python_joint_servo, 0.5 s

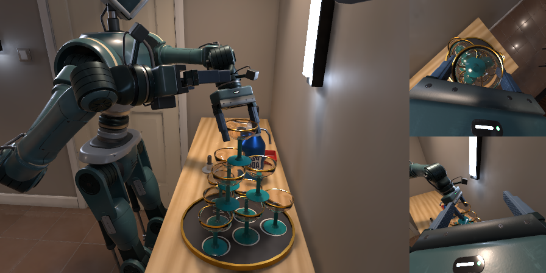R joints -7 58 45 108 -55 66 -59, 418 -396 480, 68 73 -7, 71 -64 28, 110. L joints 91 -13 -84 67 -107 72 33, 483 -225 310, 32 -35 -88, -75 -66 -1, 91. Torso joints 484. Base. Camera 531 -945 588, -19 91 -37, 98 20 -1
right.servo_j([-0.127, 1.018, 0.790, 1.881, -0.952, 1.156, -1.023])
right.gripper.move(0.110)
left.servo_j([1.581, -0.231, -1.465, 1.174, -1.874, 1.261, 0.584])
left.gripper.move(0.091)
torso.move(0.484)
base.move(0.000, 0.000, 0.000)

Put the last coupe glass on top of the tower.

left.servo_j([1.575, -0.230, -1.470, 1.176, -1.879, 1.256, 0.587])
left.gripper.move(0.103)
